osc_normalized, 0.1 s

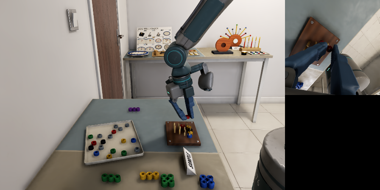R 391 -172 61, -22 -11 -97, -85 -47 25, 16. Base. Camera 426 544 432, 19 -91 -38, -98 -19 -3

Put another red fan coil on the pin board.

[-0.001, 0.000, -0.029, 0.000, 0.000, 0.000, 0.73, 0.000, 0.000, 0.000]
